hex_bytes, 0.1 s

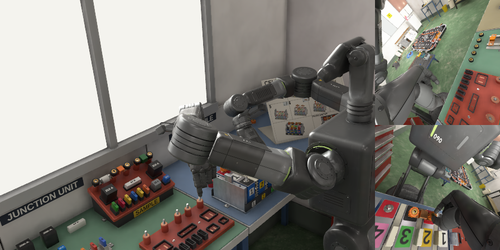R 188 732 1227, 0 100 0, 45 0 -89, 0, tips 15 36 124, 16 58 125, 6 44 74, -10 40 66, -21 39 59. L -21 670 1011, 0 100 0, -17 0 99, 20, tips 15 -22 124, 15 -71 126, 7 -43 74, -10 -40 66, -22 -39 59. Base. Camera 1724, -3 41 91, 100 8 0

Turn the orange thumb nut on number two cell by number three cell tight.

8018007FA7F481555CFF0800800800800800800800800800800800800800800800800800800800800800CA0800800800800800800800800800800800800800800800800800800
